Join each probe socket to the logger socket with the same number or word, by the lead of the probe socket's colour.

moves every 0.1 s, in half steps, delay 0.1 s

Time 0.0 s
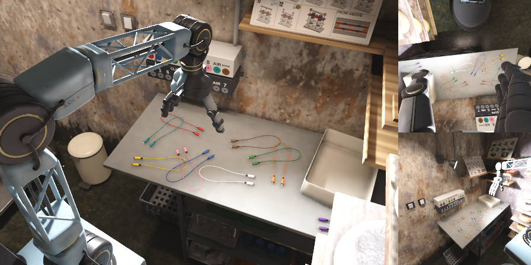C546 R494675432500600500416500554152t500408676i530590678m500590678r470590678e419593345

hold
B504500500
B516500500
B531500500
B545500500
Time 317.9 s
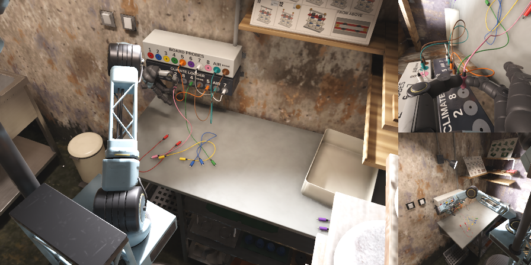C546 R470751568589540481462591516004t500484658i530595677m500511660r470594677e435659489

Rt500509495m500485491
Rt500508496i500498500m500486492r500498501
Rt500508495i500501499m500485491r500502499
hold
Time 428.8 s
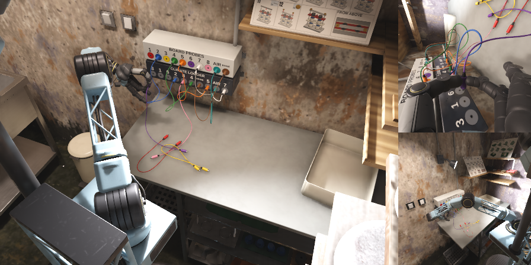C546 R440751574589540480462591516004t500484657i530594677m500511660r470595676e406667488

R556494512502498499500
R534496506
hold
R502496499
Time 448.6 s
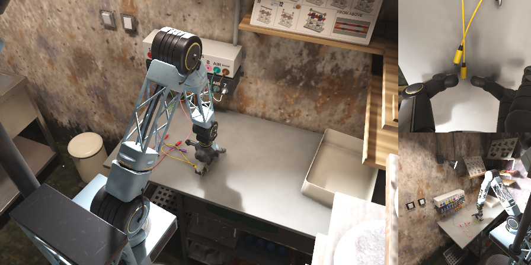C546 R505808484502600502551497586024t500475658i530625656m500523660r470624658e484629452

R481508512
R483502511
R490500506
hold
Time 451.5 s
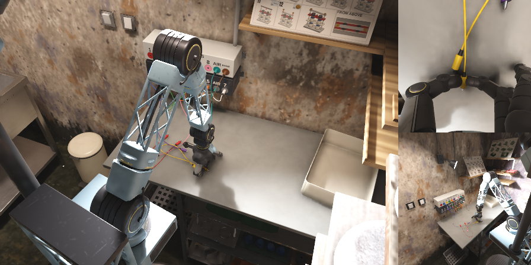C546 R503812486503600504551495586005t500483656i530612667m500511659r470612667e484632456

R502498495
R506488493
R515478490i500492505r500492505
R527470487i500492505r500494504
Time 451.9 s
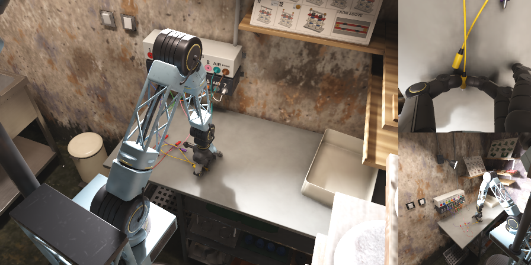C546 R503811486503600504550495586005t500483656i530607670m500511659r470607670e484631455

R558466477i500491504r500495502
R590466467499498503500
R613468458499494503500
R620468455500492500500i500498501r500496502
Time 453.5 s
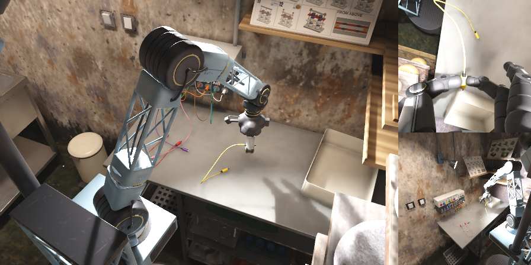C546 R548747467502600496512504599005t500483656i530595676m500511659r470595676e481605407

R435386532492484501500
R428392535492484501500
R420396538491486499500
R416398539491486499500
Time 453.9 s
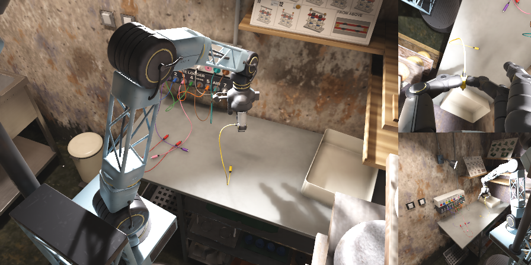C546 R536722473503600491499509600005t500483656i530595676m500511659r470595676e467599401

R415402540491484499500
R413404542491484499500
R412406543491484499500
R414408544491486499500
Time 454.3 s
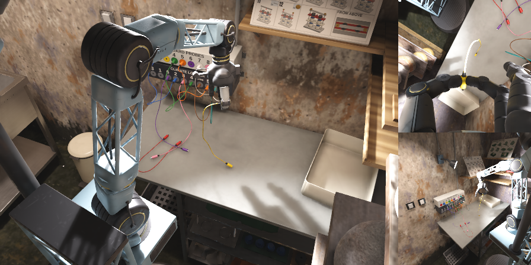C546 R519701480506599486488515598005t500483656i530595676m500511659r470595676e455596397

R428408535494490500500
R447410525
R467422515498498501500
R480436508
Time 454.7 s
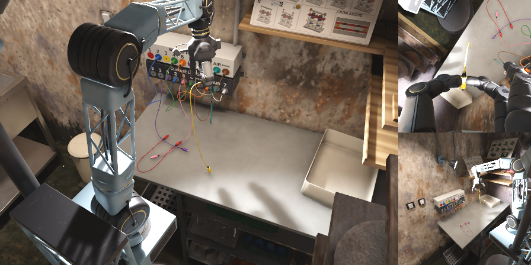C546 R504682487509598482481519596005t500483656i530595676m500511659r470595676e450595396

R490462506
hold
hold
R500500500
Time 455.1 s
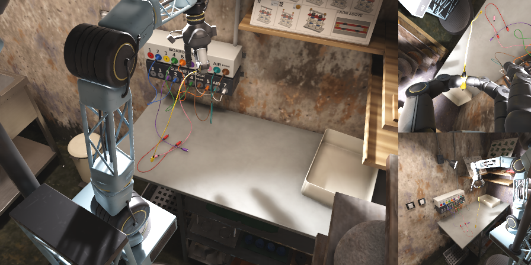C546 R502673488509598482480520596005t500483656i530595676m500511659r470595676e449595395

hold
hold
hold
hold
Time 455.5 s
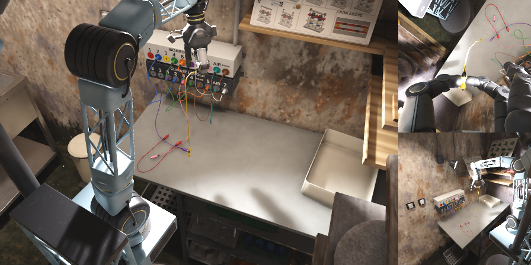C546 R502673488509598482480520596005t500483656i530595676m500511659r470595676e449595395

hold
hold
hold
hold
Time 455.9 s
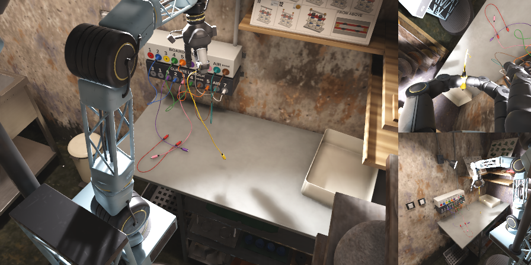C546 R502673489509598482480520596005t500483656i530595676m500511659r470595676e449595396

R500500500
hold
hold
hold
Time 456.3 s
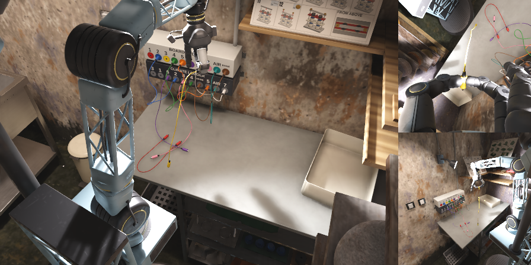C546 R502673489509598482480520596005t500483656i530595676m500511659r470595676e449595396

hold
hold
hold
hold
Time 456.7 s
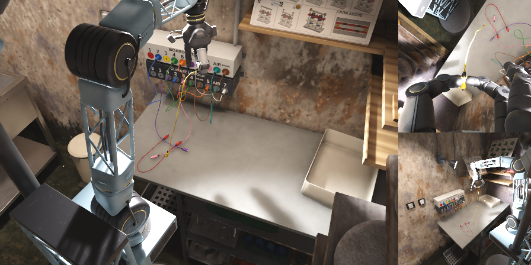C546 R502673489509598482480520596005t500483656i530595676m500511659r470595676e449595396

hold
hold
hold
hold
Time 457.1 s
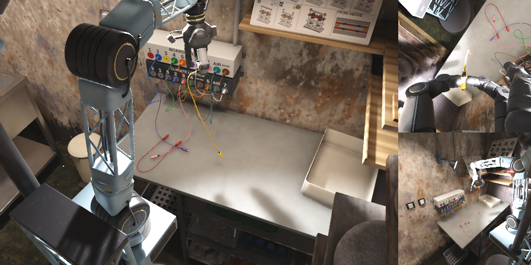C546 R502673489509598482480520596005t500483656i530595676m500511659r470595676e449595396

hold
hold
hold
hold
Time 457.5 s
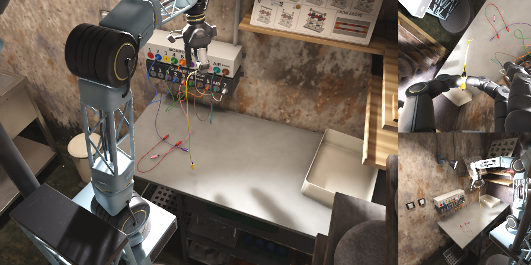C546 R502673489509598482480520596005t500483656i530595676m500511659r470595676e449595396

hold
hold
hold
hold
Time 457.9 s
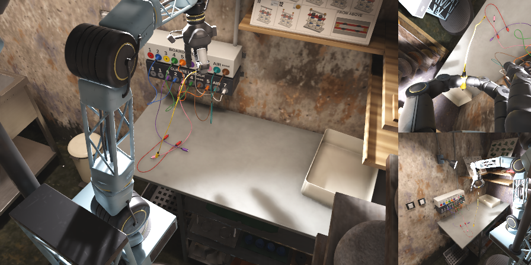C546 R502673489509598482480520596005t500483656i530595676m500511659r470595676e449595396

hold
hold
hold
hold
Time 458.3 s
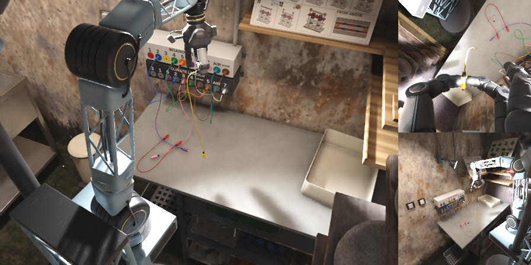C546 R502673489509598482480520596005t500483656i530595676m500511659r470595676e449595396

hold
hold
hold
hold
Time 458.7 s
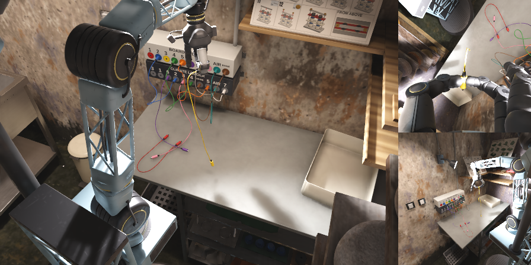C546 R502673489509598482480520596005t500483656i530595676m500511659r470595676e449595396

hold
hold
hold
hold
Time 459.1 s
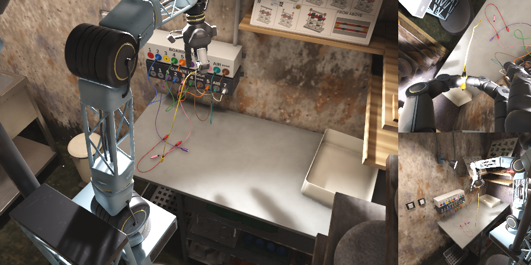C546 R502673489509598482480520596005t500483656i530595676m500511659r470595676e449595396

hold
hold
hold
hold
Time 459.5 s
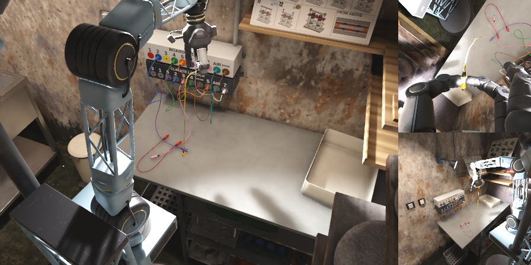C546 R502673489509598482480520596005t500483656i530595676m500511659r470595676e449595396

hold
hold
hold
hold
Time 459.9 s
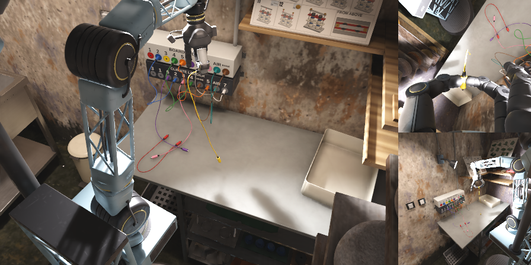C546 R502673489509598482480520596005t500483656i530595676m500511659r470595676e449595396

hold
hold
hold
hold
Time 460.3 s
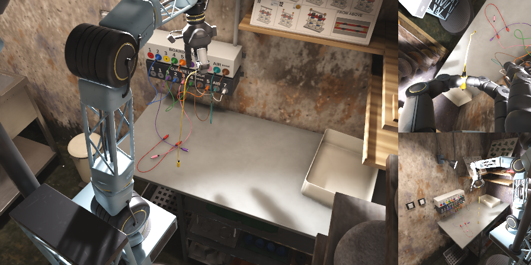C546 R502673489509598482480520596005t500483656i530595676m500511659r470595676e449595396

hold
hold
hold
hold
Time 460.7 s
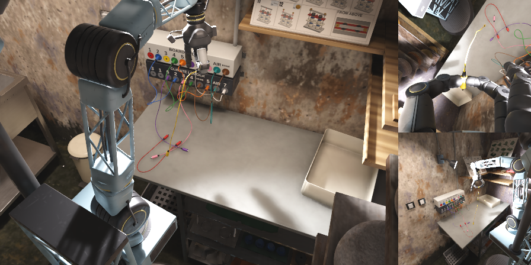C546 R502673489509598482480520596005t500483656i530595676m500511659r470595676e449595396

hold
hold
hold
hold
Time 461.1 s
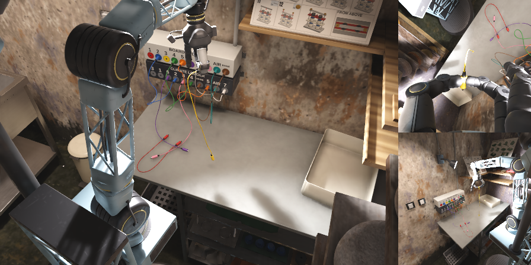C546 R502673489509598482480520596005t500483656i530595676m500511659r470595676e449595396

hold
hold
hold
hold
